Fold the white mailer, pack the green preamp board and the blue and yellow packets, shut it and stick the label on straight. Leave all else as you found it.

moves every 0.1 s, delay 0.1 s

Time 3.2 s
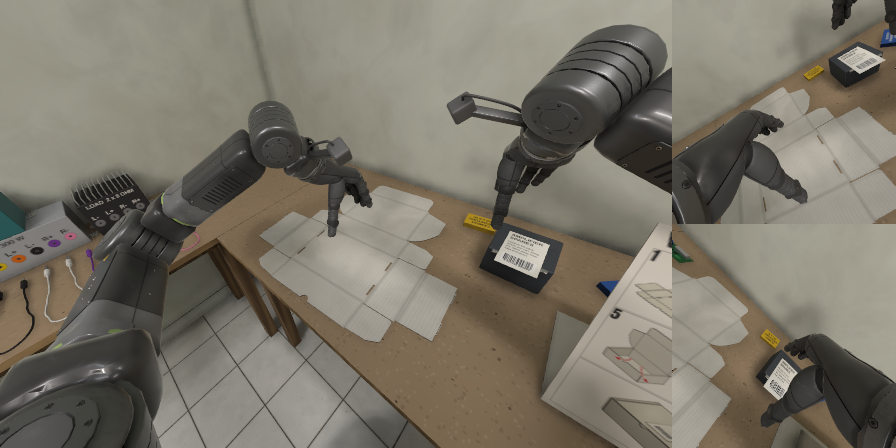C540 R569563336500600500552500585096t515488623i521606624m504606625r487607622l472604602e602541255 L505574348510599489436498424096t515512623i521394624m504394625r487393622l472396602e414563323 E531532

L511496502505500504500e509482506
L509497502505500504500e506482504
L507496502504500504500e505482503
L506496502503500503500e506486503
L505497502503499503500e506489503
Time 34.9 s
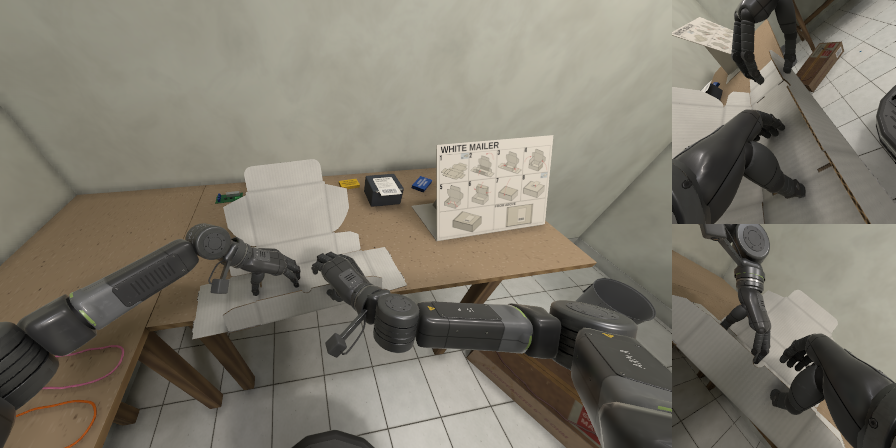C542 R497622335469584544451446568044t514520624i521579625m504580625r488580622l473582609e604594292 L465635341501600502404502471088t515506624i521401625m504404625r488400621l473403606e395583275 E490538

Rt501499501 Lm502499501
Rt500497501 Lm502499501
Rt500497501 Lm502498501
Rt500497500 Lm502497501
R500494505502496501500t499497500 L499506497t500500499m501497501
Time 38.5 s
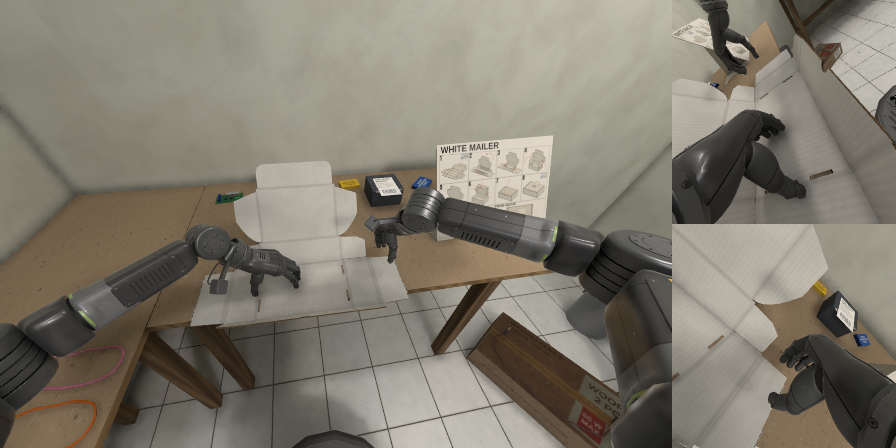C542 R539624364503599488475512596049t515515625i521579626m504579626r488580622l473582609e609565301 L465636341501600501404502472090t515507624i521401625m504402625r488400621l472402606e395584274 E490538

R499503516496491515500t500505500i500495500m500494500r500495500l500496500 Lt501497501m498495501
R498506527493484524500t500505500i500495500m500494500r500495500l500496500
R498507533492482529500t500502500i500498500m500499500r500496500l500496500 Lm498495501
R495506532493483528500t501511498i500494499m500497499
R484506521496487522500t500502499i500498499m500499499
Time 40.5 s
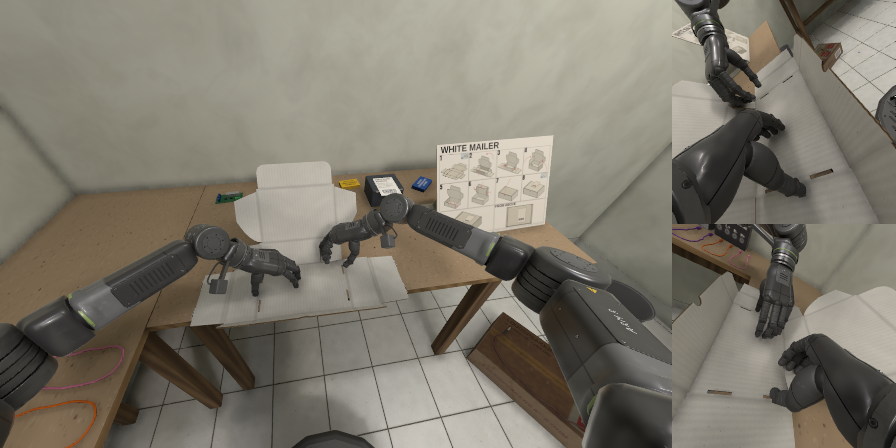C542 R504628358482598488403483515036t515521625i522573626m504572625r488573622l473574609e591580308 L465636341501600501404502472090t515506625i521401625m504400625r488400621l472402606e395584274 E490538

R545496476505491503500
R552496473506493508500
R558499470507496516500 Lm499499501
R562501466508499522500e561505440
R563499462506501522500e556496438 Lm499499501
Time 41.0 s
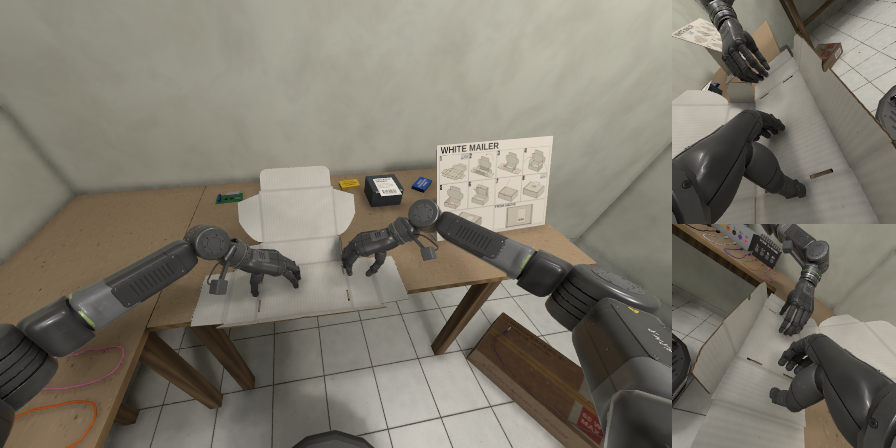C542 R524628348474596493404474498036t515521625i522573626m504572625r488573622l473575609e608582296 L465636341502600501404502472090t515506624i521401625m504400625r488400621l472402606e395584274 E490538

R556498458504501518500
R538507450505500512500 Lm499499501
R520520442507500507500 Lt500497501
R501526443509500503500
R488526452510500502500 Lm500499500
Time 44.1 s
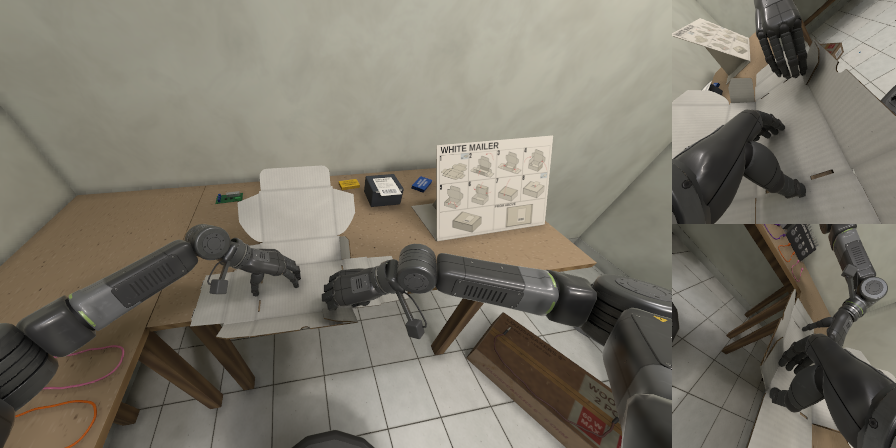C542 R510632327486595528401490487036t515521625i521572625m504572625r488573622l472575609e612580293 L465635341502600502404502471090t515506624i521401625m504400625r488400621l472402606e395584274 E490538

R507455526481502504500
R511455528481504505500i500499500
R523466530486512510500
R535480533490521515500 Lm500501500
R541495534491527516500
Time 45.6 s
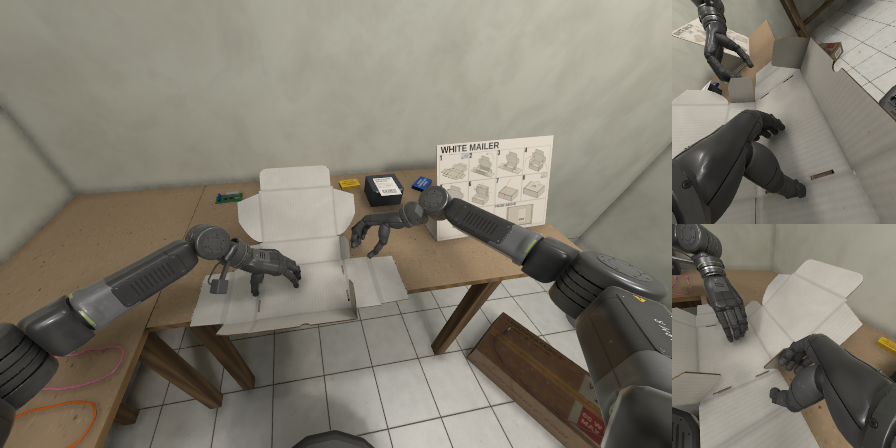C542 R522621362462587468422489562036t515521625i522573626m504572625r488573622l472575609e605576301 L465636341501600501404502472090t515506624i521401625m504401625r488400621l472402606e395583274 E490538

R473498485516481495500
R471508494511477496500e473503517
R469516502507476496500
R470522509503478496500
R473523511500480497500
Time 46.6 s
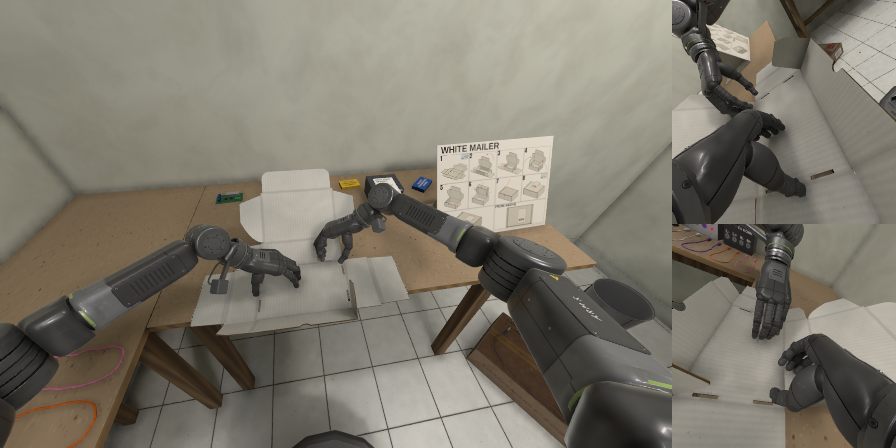C542 R502629361485596477402487513036t515521625i522573626m504572625r488573622l473575609e581579313 L465636341502600501404502472089t515505625i521401625m504401626r488400621l472402606e395584274 E490538

hold
R506490491507500503500t500495500i499505500m500505501r500505500l500505500
R514481482515499506500t500489500i499510500m500511501r500511500l500510500
R524473474519497508500i500510500m500510500l499514499
R531470471517495509500l500508499
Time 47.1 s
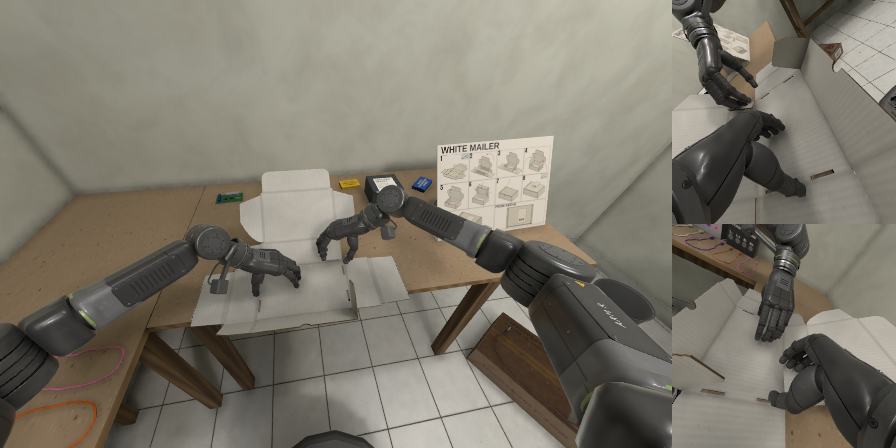C542 R505624357480597489402481510050t515514625i521580626m504580626r488580622l473583609e590579309 L465636341502600501404502472089t515506625i521401625m504401626r488400621l472402606e395584274 E490538

R543468471510492509500l500501500e553491467
R554472471504489509500e548490466 Lm500501500
R564484474500491511500e544494461
R568500478498495513500e540499456
R567519481497498518500e532506455
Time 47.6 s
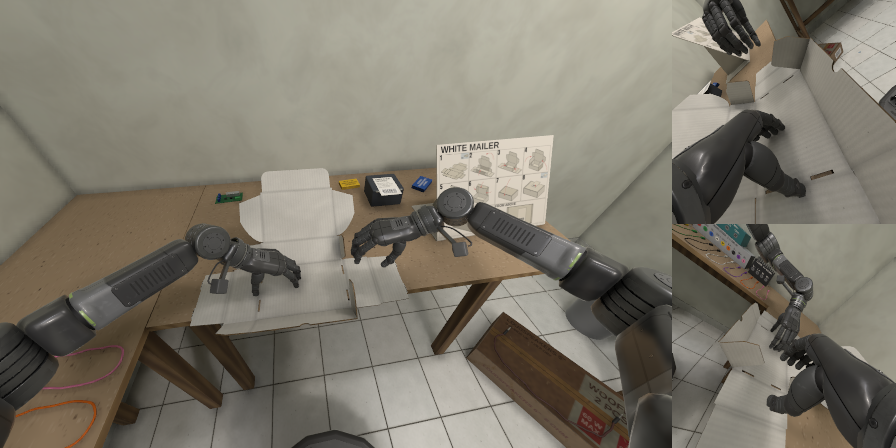C542 R530612344464593499407464494058t515510625i521583626m504583625r488583622l473586609e615575292 L465635341501600501404502472090t515506625i521401625m504401625r488400621l472402606e395584274 E490538

R558535483497499522500e520514463
R540547488498499521500e504528476
R519551493499500517500e489541487
R494542495499500510500e482540495
R476527496499500504500 Lm500501501
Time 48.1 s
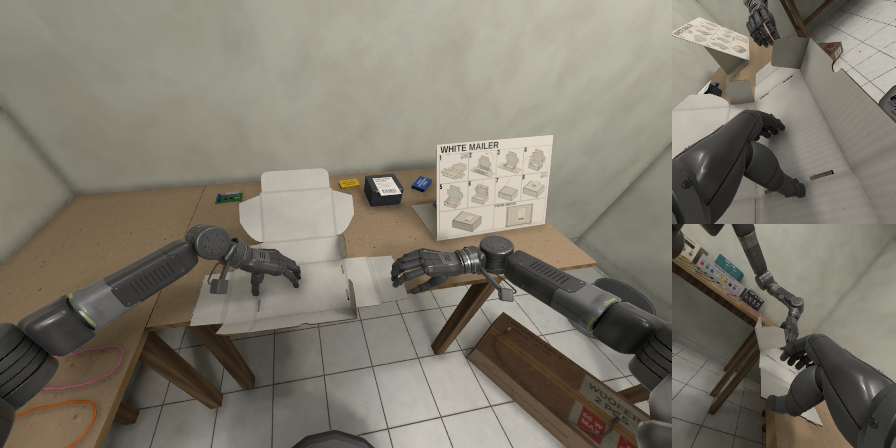C542 R549631338437577496423436495058t515510625i521583626m504583625r488583622l473586609e622585276 L465636341501600501404501472090t515506624i521401625m504401625r488400621l472402606e394584275 E490538

R465510496 Lm500501502
R461499494500500500500
R462492494500500502500
R464488494500500503500
R468482496499500504500t499503500 Lt501498500
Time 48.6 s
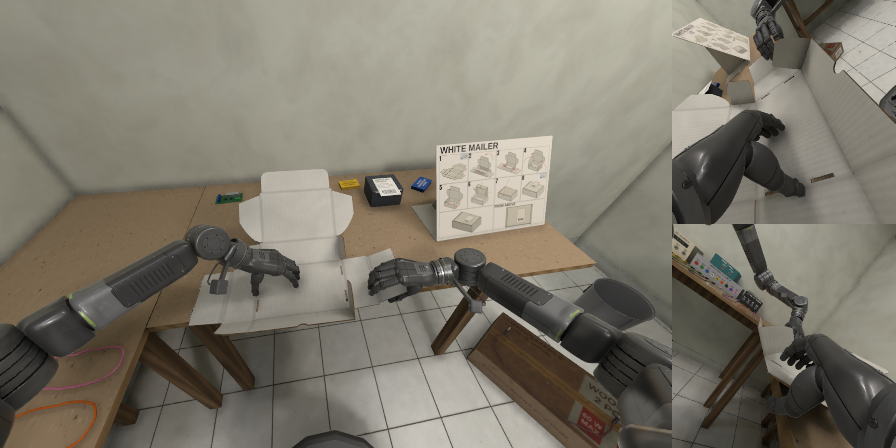C542 R533634335434575495425434495060t515508624i521583626m504583625r488583622l473586609e617594277 L465636341502600502404502471088t514505625i521401625m503404626r488400621l472402606e395584274 E490538

R472475497499500504500e498498506 Lm501497501
R475472498500500504500t499505500 Lm501496501
R478470499500500504500t500507500 Lm501494501
R478471499t500506500 Lm501494500
R475476499 Lm501493500
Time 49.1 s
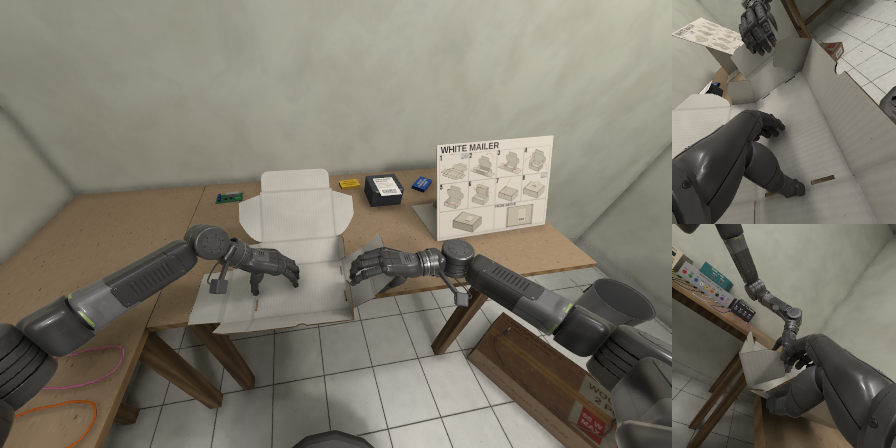C542 R521621334430571495429430495060t515508624i521583626m504583625r488583622l473586609e616593279 L465635341502600502404502471086t515504624i521401625m504404626r488400621l472402606e395584274 E490538

R473481500t500506500i500499500m500499500r500496500l500495500 Lt501500500m501493500
R476485500t500502500i500500499m499500500r500501500l500499500 Lm501492500
R492479500500500499500t500502500m499500500r500501500l500501500
R508472500500500498500m500501500l500503500e511481503 Lt501501501m501493501
R519466501501500497500t500503500m501500500
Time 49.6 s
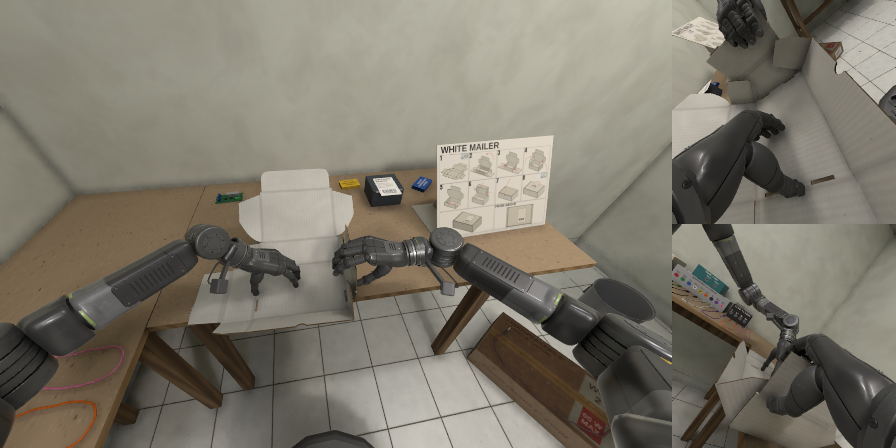C542 R513611334430571495429430495059t515509624i521583625m503583625r488583622l473585609e613593283 L465635341501600501404501471088t515504624i521401625m504401625r488400621l472402606e395583274 E490538

R520465501500500496500t500503500
R518461505501500489500t500503500 Lt501500500
R515459509501500483500 Lt501498501i500502501m500500501
R509470507501500486500 Lt501490502i500506501m499504500
Rt499500500 Lt501481503i500510502m499507501
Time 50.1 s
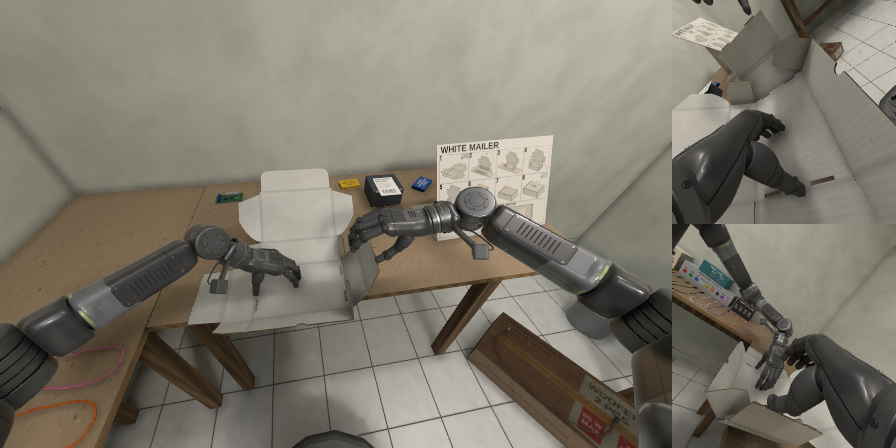C542 R522593337443582496418443494057t515512624i521583625m504583625r488584622l473586609e619578286 L465635341501600502404502471090t515505625i521402626m505397625r488400621l472402606e395584274 E490538

Rt500499500 Lt501478502i500510501m500509500
R500500500
Rt500499500 Li500508501r500505500l500503501
R494499498498507497500t500494500i500505500m500505500r500505500l500505500 Lt501487502i500506501m500502501
R484499493494519491500t500489500i500510500m500511500r500511500l500509498e509480497 Lt501493501i500503500m500500501
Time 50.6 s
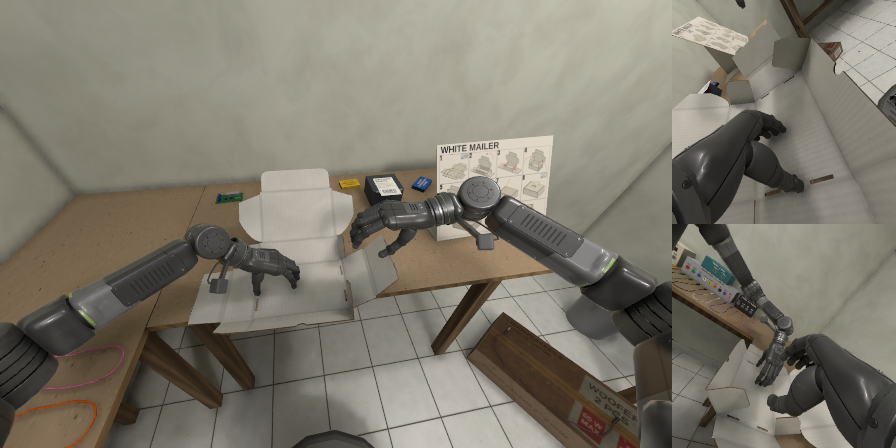C542 R523592337446584496416446495057t515511624i521584625m504583625r488584622l473586609e620575287 L465635341501600501404501472080t514500626i521406626m504403625r488403621l473405607e395583275 E490538

R478498488491526487500t500487500i500512500m500513500r500513500l500510497e510469499 Lt501497501i500501500m500499501
R479496488492526488500 Lt501499500i500499499m500498500
R480496489493524490500 Li500497500m500499500r500495500l499492497
R481497490493523490500 Lt501500500
R480498490492524489500e484496521 Lt501501500i500497500m500498501
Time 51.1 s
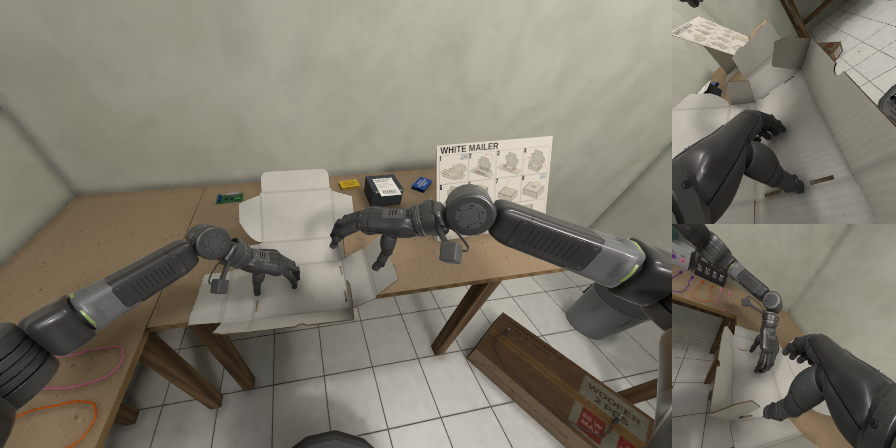C542 R514592332463593503414464536085t515497624i521596625m504597625r488597622l473597606e622565288 L465636341501600501404501471082t514502626i521405626m504404625r488402621l473405607e395583275 E490538

R479497491492525489500e475502527
R477497491491528488500 Lt501502499i500497499
R475497490490531486500 Lt501500500i500499500
R473500489490533485500 Lt501499500
R474503488491533485500 Lt501499500
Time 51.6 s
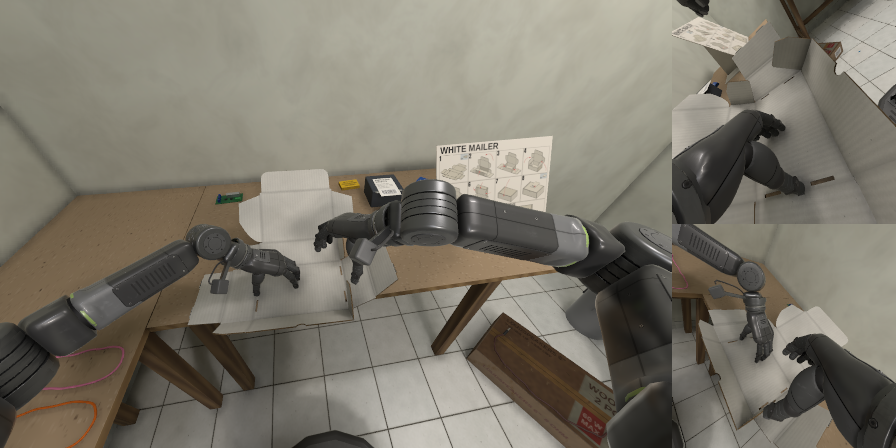C542 R503591327485599500436490576085t515497624i521596625m504597625r488597622l473597606e607563303 L465636341501600501404501472085t514503625i521402626m504405625r488400621l472402605e395584275 E490538

R477515488491530486500 Lt501500500
R481530487492526487500 Lt501501500
R488543487495516492500e464514510 Li500499499m500497500
R496549489498507496500
R501550493e501532494
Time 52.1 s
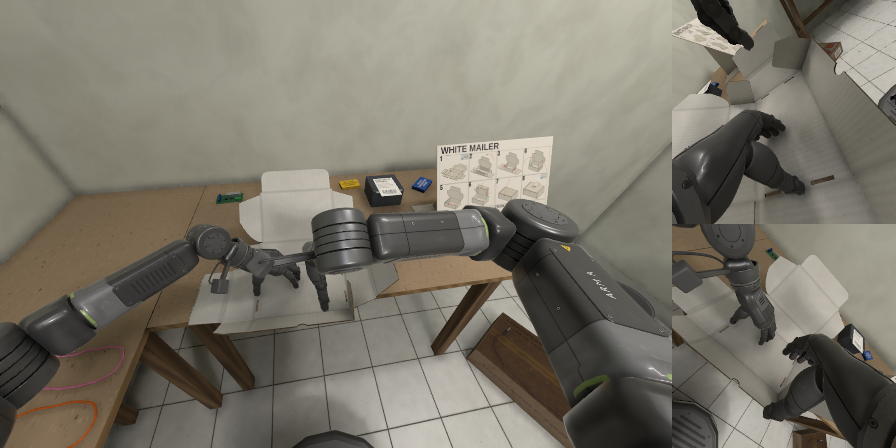C542 R495604321503600491472510596085t515497624i521596625m504597625r488597622l473597606e579563317 L465636341501600501404501472085t515503625i521402626m505404625r488400621l472402605e396583275 E490538

R502550496
R500546502
R499541510
R497530521 Lt501502499
R496519530
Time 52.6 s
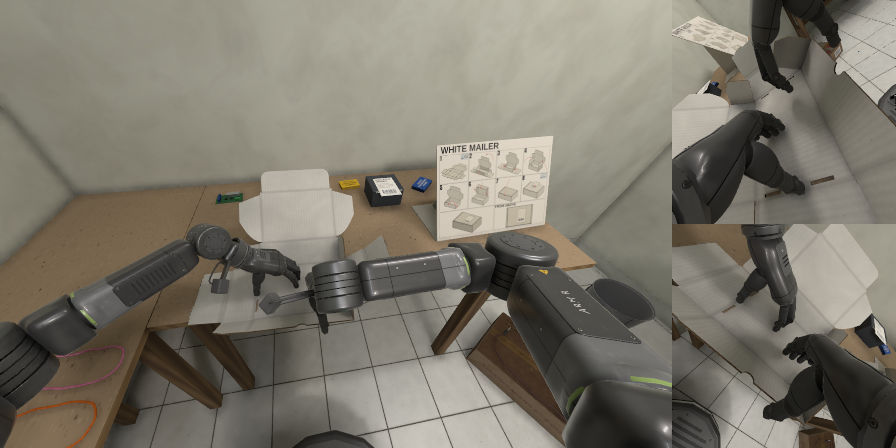C542 R495627322503599490472510596085t515497624i521596625m504597625r488597622l473597606e579577314 L465636341500600501404501472085t514503625i521401625m504404624r488400621l472402605e395583275 E490538

R496513530
R497514525 Lm500497501
R500516513t500508502
R502513502e503503498
R503509497t500506501
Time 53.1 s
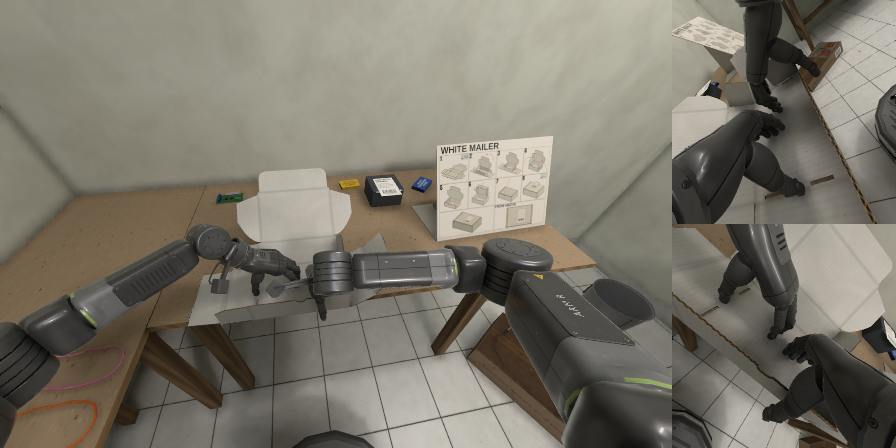C542 R494634333503599490472510596086t515496624i521596625m504597625r488597622l473597606e579580313 L465636341501600501404501471087t514504624i521401625m504403625r488400621l472402605e395583275 E490538

hold
Rm499499501 Lt501501500
Rt500501500
Rt500499500
Rm499499502 L498499498498500500500t501492501i500508501m500501501r500509500l500506502
L494481499497498500500t501479502i499515502m500505501
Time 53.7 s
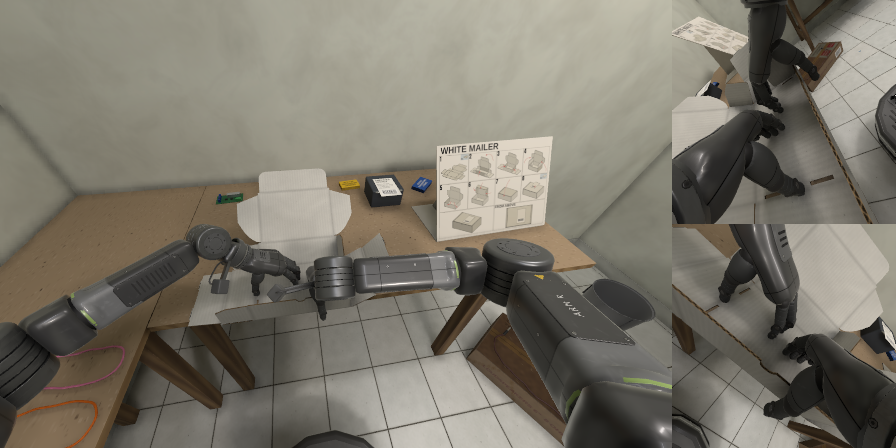C542 R494635333502600493472508596082t515499625i521596625m504598624r488597622l473597606e579580313 L465636341501600501404501471086t514504625i521401625m504403625r488400621l472402605e395584275 E490538

Rt500499500m499499502 L482468503495492497500t502465499i499521501m501510500
L461466509491482492500t502464495i499519499m501511499r500503500l499500500
L442477511487475488500t502473493i500515497m500510499r500504500l499501500e477490481
L432483513484471486500t499508500i501491499m500502500r500505500l499503500e478491479
L432486514484470486500i501491500m500504500r500509500l500507500e482492481
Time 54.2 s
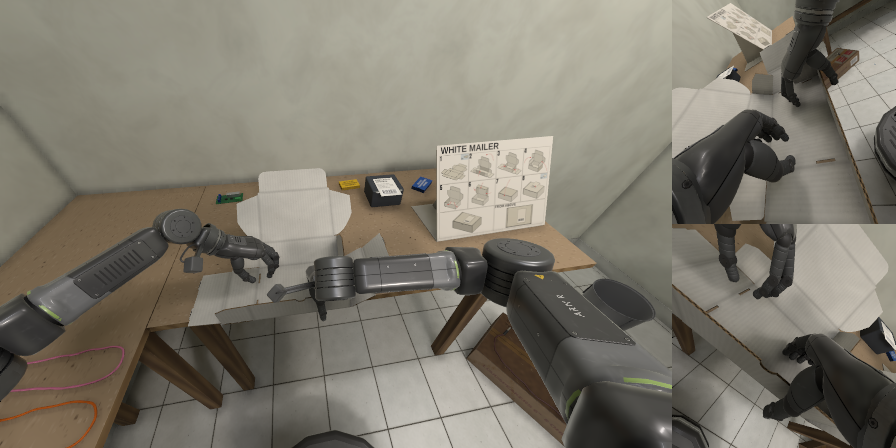C542 R494635333502600493472507596084t515497625i521596625m504597625r488597622l473597606e579580313 L451625343511599490413505452026t517463622i520428625m504415625r488410621l473412609e389579270 E490538

L435488516484470487500i501498501m500509501r500512500l499507499
L444497521486471490500i500505500m500512501r500512500
L459510530489474494500i500505500m500505500r500505500l499505499
L478522536491478498500t500498500r500504500
L495529537493482501500t501483496i500509498m500503498
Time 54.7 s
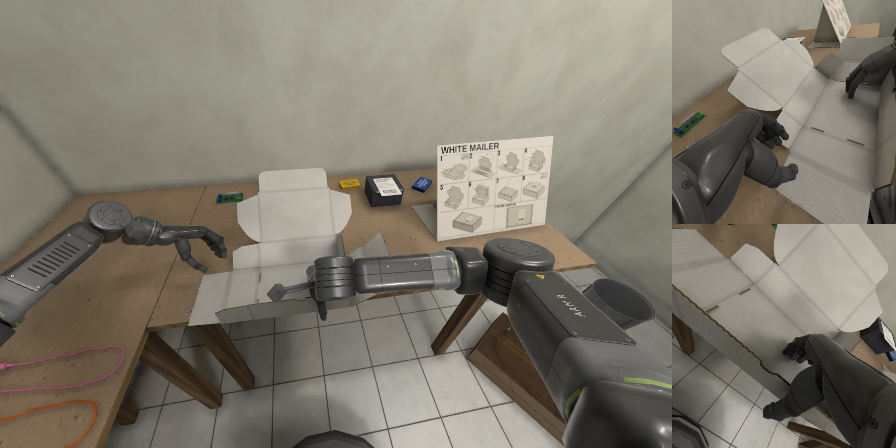C542 R494634333502600493472507596084t515497624i521596625m504597625r488597622l473597606e580580313 L423622353539590479448503414039t515479624i521424626m504426626r488425621l472423609e385577267 E490538

L510526529495487502500t500501500i500502500m500502500r500501500
L526515515497494501500t500498500i500503500r500501500
Rm499501502 L533501500499501498500t500509502i500498501m500500501
L527491487501506494500m500501500e495502494
R501499499500500500500m500502502 L490500501500499502500t500504500e500498500
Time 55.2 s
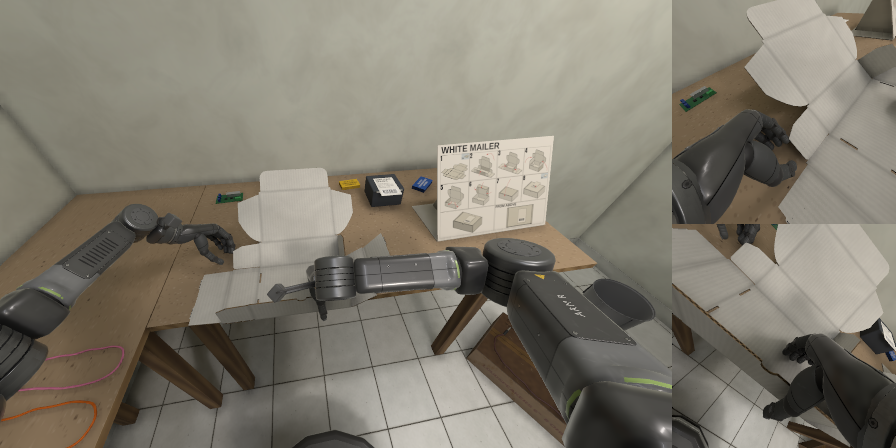C542 R494634332502600493472507596084t515497624i521596625m503596625r488597622l473597606e580580313 L427630363544587479465495407031t515475624i521429625m504427625r488427621l472425609e394580275 E490538

hold
Rm501501501 L488503507500497503500
Rm501500500
hold
R502502497498500500500t500500499m500499499 L507496494501502498500
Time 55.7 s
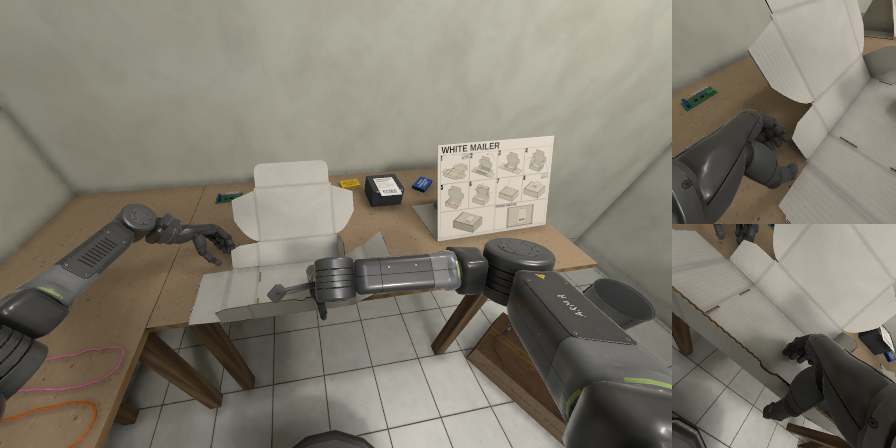C542 R494634332502600494472506596085t515497624i521596625m504599627r488597622l473597606e580580312 L425631364543588480466495406036t515478624i521427626m504428625r488427621l472425609e394579275 E490538

R503506495496500499500i500498500m500503499r500499500 L520490484501507494500
R504508494494501499500t500505501i499496501m500501500r500496500l500497501 L530483475503512492500
R504508494t500509502i499494501m500499501 L529478473508516493500
R504508496t500506501i500497500m500498501 L526477474512517498500
Ri500498500m500496501r500497500l499498501 L528477479515515504500
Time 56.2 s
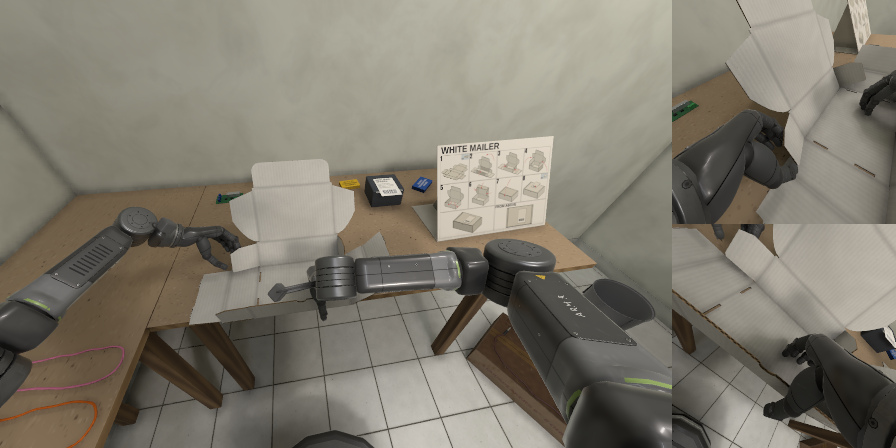C542 R494635332502600492473508596082t515500625i521593626m504603624r488594622l473595607e580580313 L434625356547585478453503412036t515478624i521427626m504428625r488427621l472425609e390582270 E490538

Rt500499500 L532482484515514509500i500501500
Rl500499501 L534491490514517510500e500495504
Rt500498500i500501500m500497501 L532501498511521508500
L530511505507524506500
Rt500499500 L528519511503524505500i500499500
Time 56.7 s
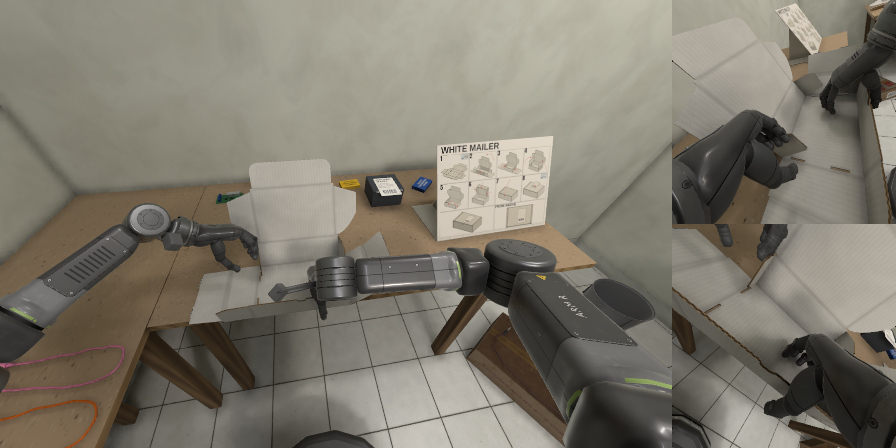C542 R494634332502600492472508596081t515501625i521592626m504604624r488592622l472593608e580580313 L448619350531594488428515432035t515478624i521429625m504428625r488427621l472425609e388580269 E490538

L525525516501522504500
Rt500499500 L522523516500517503500
L513514510500509501500
L504504503500503501500l500499500
hold
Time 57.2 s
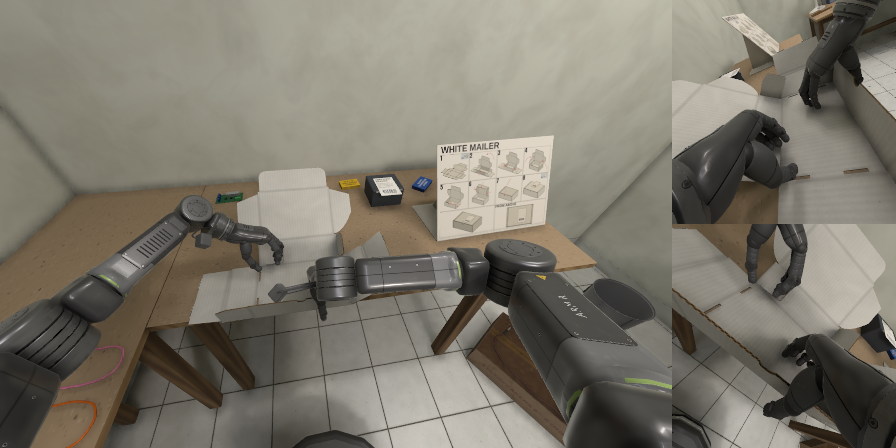C542 R494634332501600492472508596083t516499625i521592626m504603624r488592622l473592608e580580312 L458629355521596482410513459035t515478624i521428625m504428625r488428621l472426609e405583283 E490538

hold
hold
hold
L500499482507503501500
L500498463513507503500e461506465
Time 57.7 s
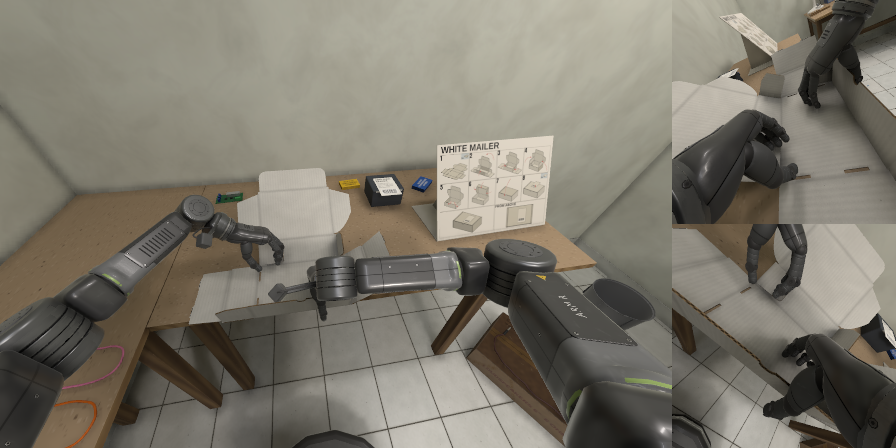C542 R494634332502600492472508596084t516499625i521592625m504604624r488592622l473592608e580580313 L458629355521596483409512460035t515478624i521428625m504428625r488428621l473425609e405582283 E490538

L494497448517508502500e451506451
L487497445517508499500e454504445
L469499450514506493500e458505439
L452500458509503487500e465504438
L440499463506501482500e471501439
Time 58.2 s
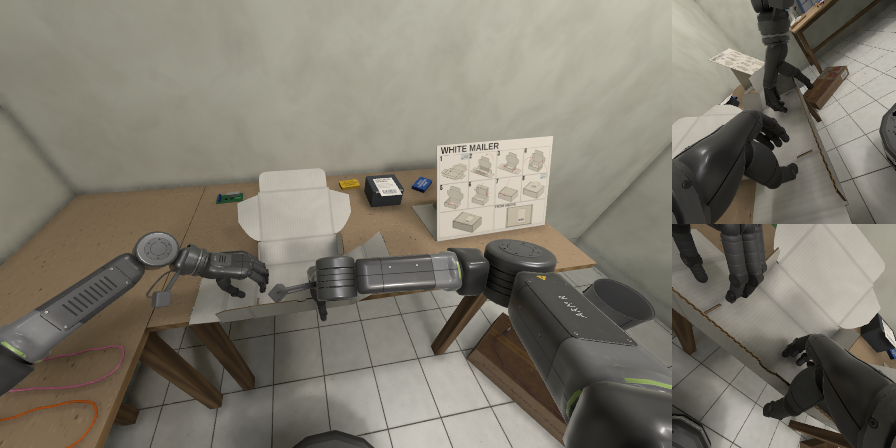C542 R494635332502600492472508596084t516499625i521592625m504604624r488592622l473592608e580580313 L450628332523597506406524475035t515478624i521428625m504428625r488428621l472425609e385585260 E490538

L438496463505500481500
L451498457505500484500
L469504448505500488500
L495511445505501493500
L516515449505501498500e490481461
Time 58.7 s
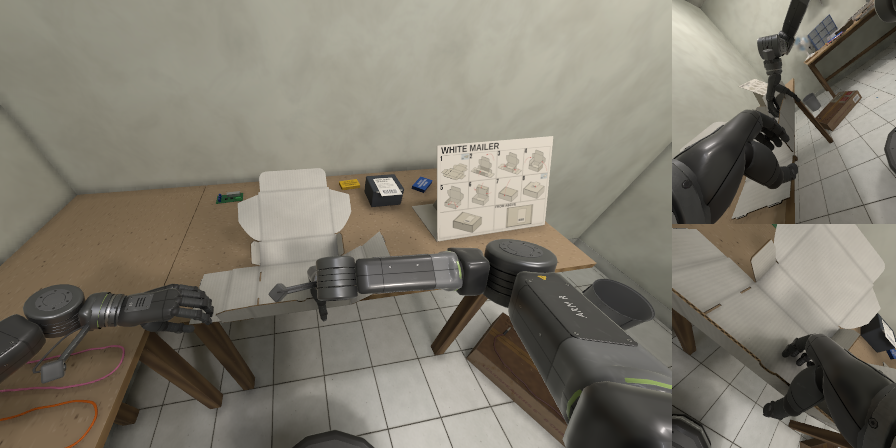C542 R494635332502600492472508596084t516499625i521592625m504604624r488592622l473592608e581580313 L428629310547587515416549479035t515478624i521428625m504428625r488428621l472425609e373583230 E490538

L527513472
L528508501501500500500
L520501526
L508496537498500500500
L503493541497501502500
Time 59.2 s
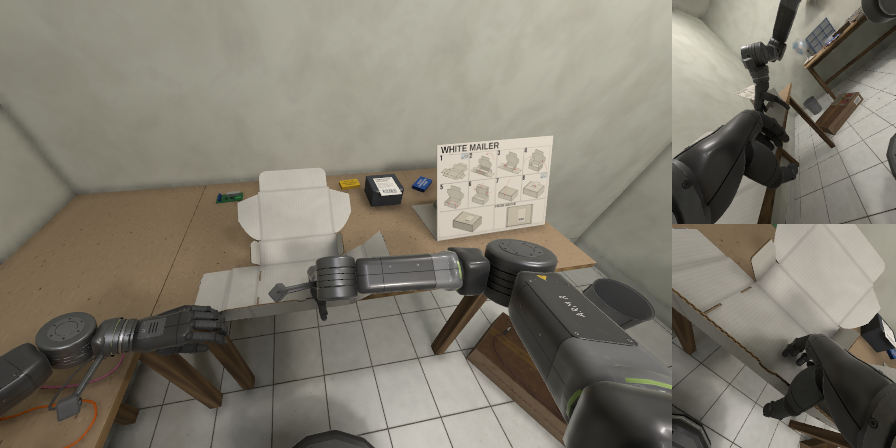C542 R494634332502600492472508596085t516499625i521593625m504604624r488592622l473592608e580580313 L438633306548586519416551481035t515478624i521428625m504428625r488428621l473425609e372582224 E490538

L506494542497502505500
L516496538498503511500e512504544
L526498533498504518500l499500500e512496547
L534499526498503523500
L540501520497501524500
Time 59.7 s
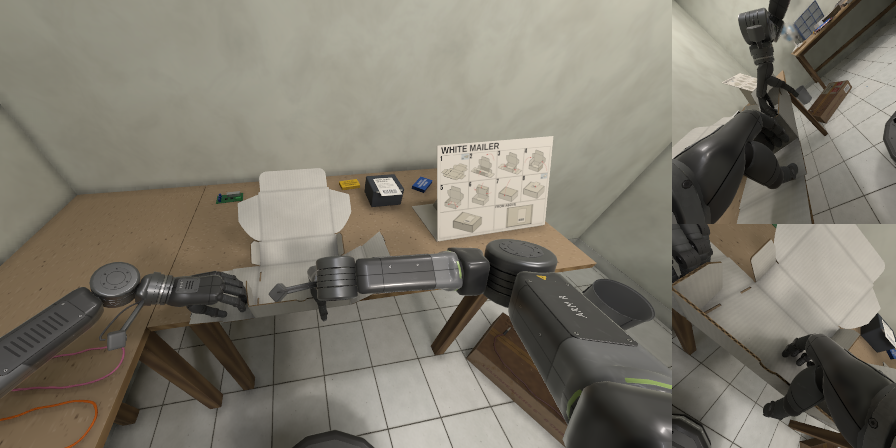C542 R494635332502600492472508596084t515499625i521592625m504604624r488592622l473592608e581580313 L445631324532594512407534484035t515478624i521428625m504428625r488428621l472425609e378587244 E490538

L540502508499499520500
L538503496501498514500
L526503490502499507500
L513501494
Li501498500
